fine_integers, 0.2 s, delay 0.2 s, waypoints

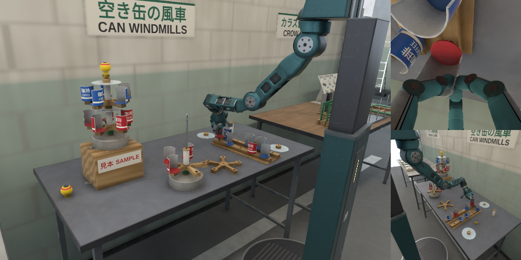R 613 -102 100, 41 -29 -86, 57 82 0, 0, tips 0 -10 152, 5 3 151, -5 3 151. Base. Camera -387 1195 643, 63 -71 -32, -74 -67 2
61283,-10154,10007,7916,25110,-2175,0,0,-1026,15235,522,301,15075,-467,269,15131,0,0,0

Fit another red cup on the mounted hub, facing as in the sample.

58118,-2218,15007,5302,25649,-2777,0,0,106,14606,-367,-292,14479,482,-430,14532,27,0,-6
